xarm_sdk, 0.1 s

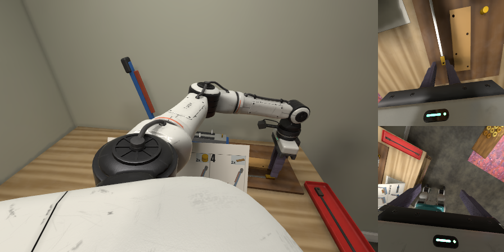R 435 -71 460, 0 0 -100, 0 -100 0, 128. L 498 490 65, 0 0 -100, 37 93 0, 30. Base. Head 80 32. Camera 86 88 565, 15 83 -53, 98 -18 0
right.set_servo_cartesian([434.6, -71.5, 460.2, -180.0, 0.0, 0.0])
right.set_gripper_position(850)
left.set_servo_cartesian([497.6, 489.9, 65.0, -179.8, 0.0, 158.1])
left.set_gripper_position(196)
base.move(0.0, 0.0, 0.0)
head.move(79.6, 32.1)

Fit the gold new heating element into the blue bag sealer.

right.set_servo_cartesian([434.7, -72.0, 460.1, -180.0, 0.0, 0.0])
left.set_servo_cartesian([496.2, 499.3, 56.9, -179.8, 0.0, 161.6])
base.move(-0.1, -0.1, 0.0)
